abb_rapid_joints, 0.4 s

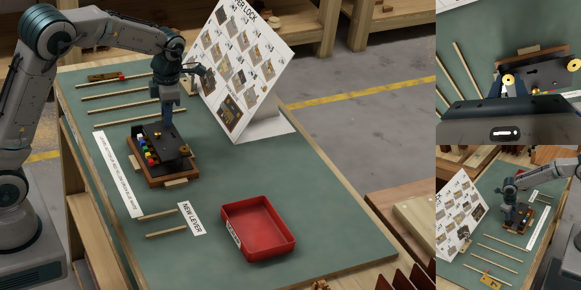R joints 0 17 15 103 -5 60 -152, 516 102 979, 1 0 -100, -19 -98 0, 25. Torso joints 438. Base. Camera -87 -1337 2104, 37 70 -61, 90 -43 6
MoveAbsJ [-0.2,16.8,15.1,103.2,-5.3,60.3,-151.7], vmax, fine, tool0;
g_MoveTo 25.4;
Set_torso [437.9];
Set_base [0.0,0.0,0.0];

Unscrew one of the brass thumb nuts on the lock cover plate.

MoveAbsJ [1.1,17.1,16.7,102.7,-5.7,61.3,-160.9], vmax, fine, tool0;
g_MoveTo 16.2;
